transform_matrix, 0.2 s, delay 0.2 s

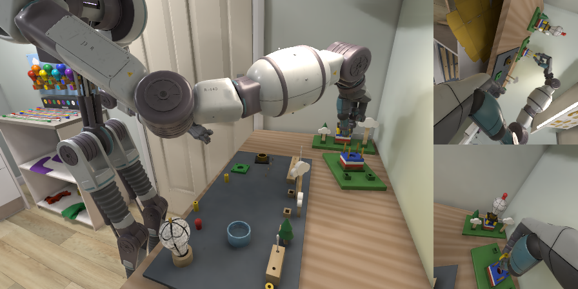R 849 66 143, 2 4 -100, 66 75 4, 0, tips 21 44 153, 24 72 154, 9 55 79. L 319 128 145, 30 -72 62, -69 29 66, 119, tips 21 14 152, 30 -130 154, 6 -130 154. Base. Camera 632 -689 415, -26 88 -40, 96 25 -7
right matrix: -0.753 0.658 0.022 0.849 0.658 0.752 0.039 0.066 0.010 0.044 -0.999 0.143; gripper: 0.000; thumb: 0.021 0.044 0.153; index: 0.024 0.072 0.154; middle: 0.009 0.055 0.079
left matrix: 0.659 -0.691 0.297 0.319 0.628 0.289 -0.722 0.128 0.413 0.663 0.625 0.145; gripper: 0.119; thumb: 0.021 0.014 0.152; index: 0.030 -0.130 0.154; middle: 0.006 -0.130 0.154
base: 0.000 0.000 0.000

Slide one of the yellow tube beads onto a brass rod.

right matrix: -0.752 0.658 0.032 0.850 0.659 0.751 0.039 0.066 0.002 0.050 -0.999 0.134; thumb: 0.022 0.050 0.151; index: 0.025 0.066 0.152
left matrix: 0.659 -0.692 0.296 0.319 0.628 0.289 -0.723 0.127 0.415 0.662 0.625 0.146; thumb: 0.022 0.014 0.152
